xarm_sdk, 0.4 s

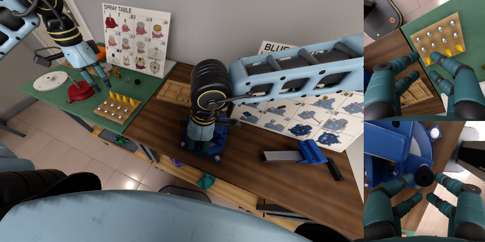R 295 -1 94, 0 0 -100, -100 -9 0, 30, tips 18 -23 130, 19 23 131, -19 11 127, -19 -11 127. L 399 351 181, 0 0 -100, 62 79 0, 16, tips 19 17 131, 19 -16 131, -19 -16 131, -19 16 131. Base. Camera 123 15 455, 55 10 -83, 19 -98 0
right.set_servo_cartesian([294.6, -1.3, 94.4, -179.9, -0.2, -84.8])
right.set_gripper_position(228)
right.move_thumb(18.2, -23.0, 130.4)
right.move_index(18.6, 23.2, 130.7)
right.move_middle(-18.6, 10.9, 126.7)
right.move_ring(-18.6, -10.8, 126.9)
left.set_servo_cartesian([399.3, 350.5, 181.1, -179.9, 0.1, 141.9])
left.set_gripper_position(122)
left.move_thumb(18.8, 16.6, 131.0)
left.move_index(18.6, -15.6, 130.7)
left.move_middle(-18.6, -16.0, 130.8)
left.move_ring(-18.6, 15.7, 130.9)
base.move(0.0, 0.0, 0.0)

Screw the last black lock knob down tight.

right.set_servo_cartesian([279.5, -12.8, 93.9, -180.0, -0.2, -24.4])
right.set_gripper_position(100)
right.move_thumb(18.2, -20.1, 130.9)
right.move_index(18.6, 19.3, 130.7)
right.move_middle(-18.6, 19.5, 130.8)
right.move_ring(-18.6, -19.3, 131.0)
left.set_servo_cartesian([399.3, 350.3, 181.2, -179.9, 0.1, 141.9])
left.move_thumb(19.3, 15.8, 131.1)
left.move_index(18.6, -16.0, 130.8)
left.move_middle(-18.6, -16.3, 130.9)
left.move_ring(-18.6, 16.1, 131.0)
base.move(-0.1, 0.0, 0.0)
